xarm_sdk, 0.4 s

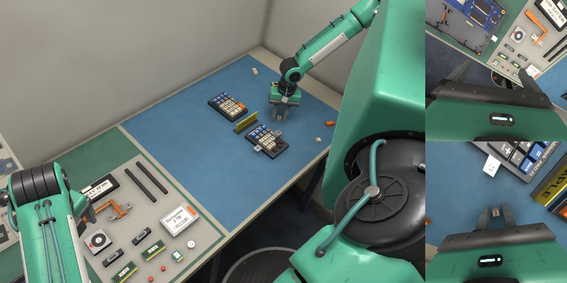R 286 -491 22, -3 9 -100, 95 30 0, 30. L 560 309 257, 0 0 -100, 0 -100 0, 110. Base. Camera 214 486 943, 21 -62 -76, -92 -39 6
right.set_servo_cartesian([286.4, -491.3, 21.6, -179.9, -5.2, 107.3])
right.set_gripper_position(232)
left.set_servo_cartesian([560.0, 308.8, 256.9, 180.0, 0.2, 0.0])
left.set_gripper_position(850)
base.move(0.0, 0.0, 0.0)

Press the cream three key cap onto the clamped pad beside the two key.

right.set_servo_cartesian([286.0, -491.2, 19.4, -179.9, -5.1, 107.3])
right.set_gripper_position(0)
left.set_servo_cartesian([560.0, 308.9, 256.8, 180.0, 0.2, 0.0])
